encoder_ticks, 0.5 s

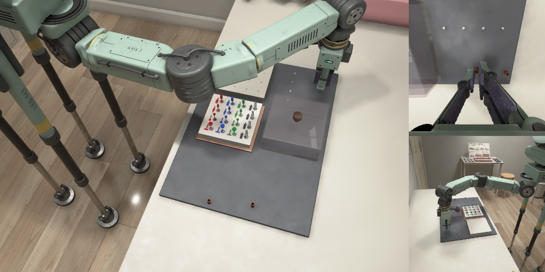R joints 13 98 -88 65 -83 95 -133, 826 216 827, 0 0 -100, -9 100 0, 7. Torso joints 563. Base. Camera 856 -524 1628, -27 48 -83, 92 40 -6
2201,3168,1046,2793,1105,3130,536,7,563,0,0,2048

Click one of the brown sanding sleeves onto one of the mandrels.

2369,3215,1110,3002,1161,3168,591,0,563,0,0,2048
